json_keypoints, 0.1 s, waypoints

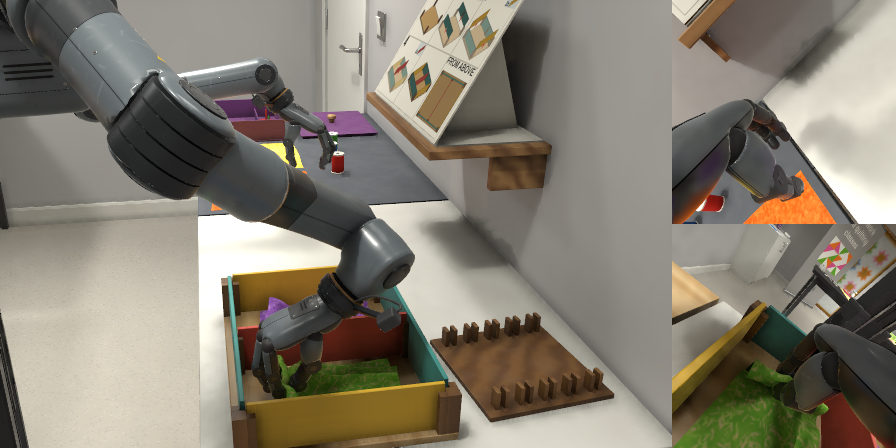R 287 -370 856, -15 3 -99, -96 21 15, 0, tips 16 36 123, 24 50 125, 6 51 124, -13 47 121. L 600 317 934, -1 0 -100, -91 41 0, 50, tips 17 -13 124, 27 -80 125, 6 -80 124, -16 -80 121. Base. Camera 39 -1104 1416, 37 84 -38, 91 -40 0
{"right": {"points": [305.2, -374.4, 974.9, 296.8, -372.4, 854.8, 277.5, -368.2, 857.9], "thumb": [16.1, 36.4, 122.7], "index": [23.8, 50.5, 124.8], "middle": [5.6, 50.6, 124.5], "ring": [-12.6, 47.3, 121.0]}, "left": {"points": [600.4, 317.8, 1053.9, 567.7, 331.8, 934.0, 631.7, 302.9, 933.7], "thumb": [16.6, -13.3, 123.6], "index": [26.6, -80.1, 124.6], "middle": [5.6, -79.9, 124.4], "ring": [-15.5, -79.9, 121.2]}, "base": [0.0, 0.0, 0.000]}

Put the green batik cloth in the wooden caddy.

{"right": {"points": [305.1, -374.9, 974.9, 296.8, -373.0, 854.8, 277.5, -368.7, 857.9], "thumb": [17.6, 39.9, 121.7], "index": [23.8, 50.0, 123.8], "middle": [5.6, 53.1, 124.0], "ring": [-13.1, 51.8, 121.0]}, "left": {"points": [600.1, 318.6, 1053.9, 567.2, 332.0, 934.0, 631.3, 303.2, 933.8], "thumb": [16.5, -14.0, 123.3], "index": [26.1, -80.2, 124.6], "middle": [5.6, -79.9, 124.0], "ring": [-15.8, -80.0, 121.2]}, "base": [-0.3, 0.0, 0.000]}
